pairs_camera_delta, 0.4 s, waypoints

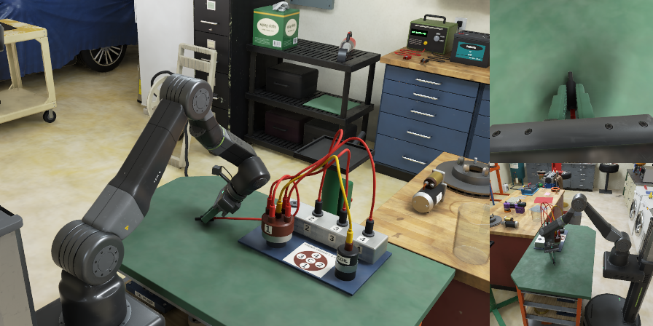R -119 170 1684, -67 61 43, 18 -42 89, 13. Base. Camera 904, 2 -90 -43

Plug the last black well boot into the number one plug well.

position x=+50 y=-131 z=-21 rotation rx=-4.2 ry=+10.3 rz=-14.6 grip=-13 | base forward=+0 left=+0 turn_left=+0.0
